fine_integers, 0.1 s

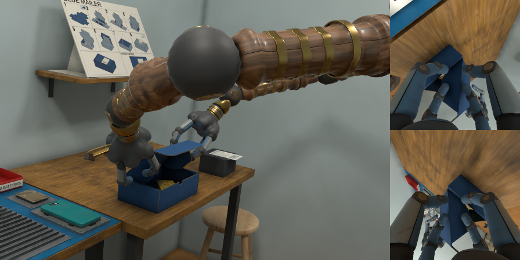R 766 -46 918, 29 62 -72, -95 29 -13, 51, tips 0 -35 179, 35 0 179, 1 35 179, -36 -1 179. L 763 205 919, 30 -61 -73, 94 31 13, 52, tips 0 36 179, 35 0 179, 0 -36 179, -36 1 179. Base. Camera 54 1140 1309, 47 -85 -21, -86 -50 11
76584,-4621,91829,-14951,19120,4365,5068,0,-3482,17916,3488,0,17914,67,3546,17889,-3635,-73,17895,76345,20464,91949,14792,19327,-4275,5168,0,3566,17889,3510,-12,17897,-33,-3562,17883,-3602,71,17910,0,0,0

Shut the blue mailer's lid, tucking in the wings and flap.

75836,-4573,90578,-14905,18647,4216,5372,0,-3478,17920,3489,-70,17862,-202,3900,17978,-3506,77,17874,75585,20390,90682,14746,18851,-4122,5485,0,3551,17884,3470,34,17851,-212,-3845,17983,-3502,-129,17910,-13,6,-1
